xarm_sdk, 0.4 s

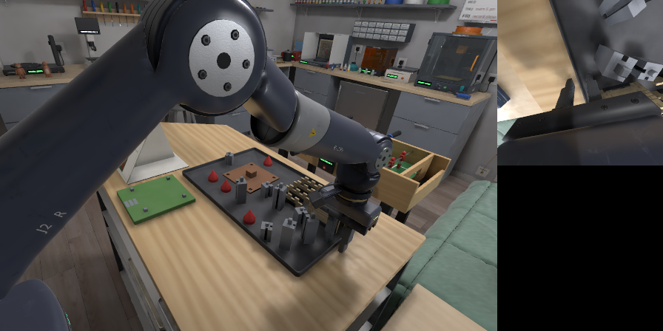R 659 -85 18, 0 0 -100, -4 100 0, 25. Base. Camera 238 -267 429, 56 66 -50, 78 -62 6
arm.set_servo_cartesian([658.7, -85.2, 17.9, -179.8, 0.0, -177.8])
arm.set_gripper_position(191)
base.move(0.0, 0.0, 0.0)

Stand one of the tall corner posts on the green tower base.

arm.set_servo_cartesian([658.9, -85.8, 18.2, -179.8, 0.0, -177.8])
arm.set_gripper_position(0)
